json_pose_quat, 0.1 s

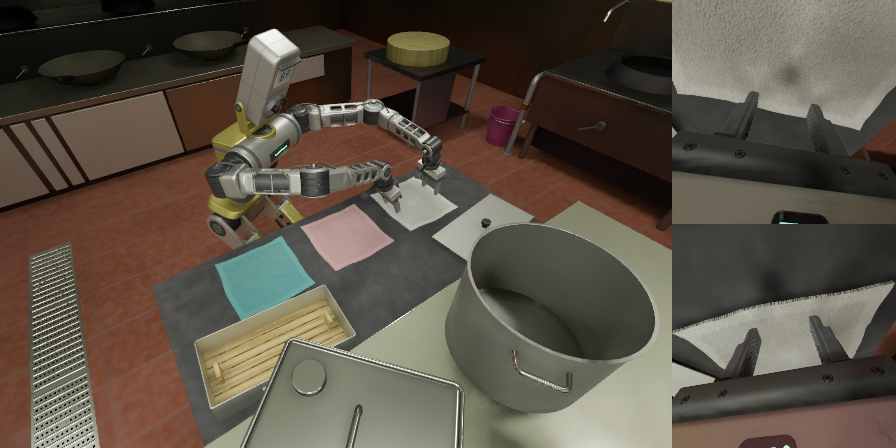R 481 171 32, 19 32 -93, -86 51 0, 59. L 585 345 31, 11 18 -98, -86 51 0, 59. Base. Camera 757 -826 892, -34 64 -69, 89 45 -1
{"right": {"position": [0.481, 0.171, 0.032], "rotation": [0.166, -0.486, 0.852, 0.095], "gripper": 0.059}, "left": {"position": [0.585, 0.345, 0.031], "rotation": [0.091, -0.493, 0.864, 0.052], "gripper": 0.059}, "base": [0.000, 0.000, 0.000]}

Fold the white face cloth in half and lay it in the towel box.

{"right": {"position": [0.480, 0.171, 0.018], "rotation": [0.166, -0.484, 0.854, 0.095]}, "left": {"position": [0.585, 0.346, 0.017]}}
